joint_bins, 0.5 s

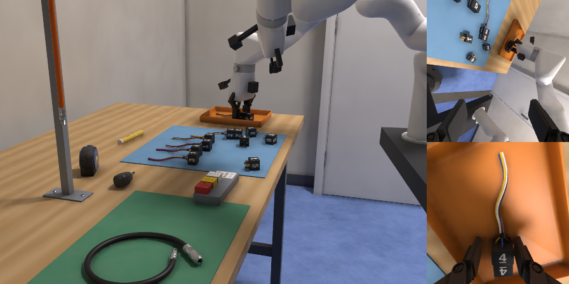R joints 27 46 -41 93 35 51 7, 671 -394 33, 5 -3 -100, -54 -84 0, 50. L joints -2 14 27 102 47 53 17, 565 -21 282, 2 -73 -68, 31 -64 70, 89. Camera 538 1186 415, 14 -94 -30, -99 -15 0

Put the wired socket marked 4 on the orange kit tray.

160 80 98 154 100 148 139 255 128 128 128 128 128 128 128 255
